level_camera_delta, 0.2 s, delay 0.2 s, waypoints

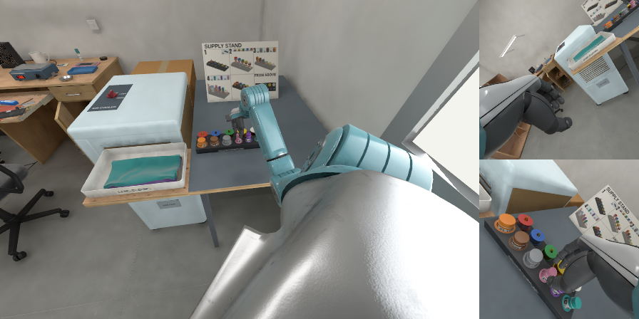R -4 450 593, 1 100 -1, -35 1 94, 29, tips 15 25 124, 22 69 126, 4 69 125. L -412 376 -88, -10 97 22, 40 25 -88, 32, tips 15 -23 124, 21 -70 125, 4 -70 125. Base. Head -59 46. Camera 524, 0 72 70, 100 0 0

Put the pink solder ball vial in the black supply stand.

R500486500501500501499t499500500i500500500m500500500 L500500500500500500499t500501500i499499500m500500500 B500499500 E500500
